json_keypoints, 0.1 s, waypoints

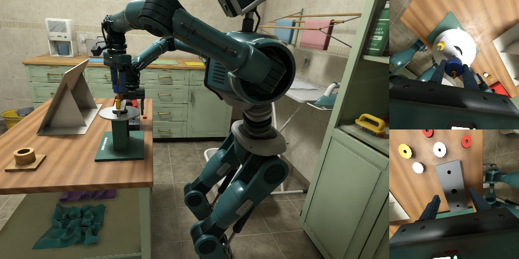R 444 -250 67, -1 0 -100, -100 -2 1, 70. L 474 -41 240, 1 1 -100, 61 -79 0, 39. Base. Camera 353 859 469, -17 -90 -40, -99 16 6
{"right": {"points": [444.3, -250.2, 186.5, 488.8, -249.3, 66.3, 398.5, -251.3, 66.8]}, "left": {"points": [472.9, -41.9, 360.4, 492.0, -64.5, 240.5, 456.2, -18.1, 240.4]}, "base": [0.0, 0.0, 0.000]}

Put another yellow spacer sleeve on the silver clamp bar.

{"right": {"points": [444.2, -249.7, 187.0, 488.2, -249.6, 66.6, 397.9, -251.6, 67.4]}, "left": {"points": [472.9, -41.4, 316.4, 480.2, -49.2, 196.5, 468.0, -33.4, 196.4]}, "base": [0.0, 0.1, 0.000]}
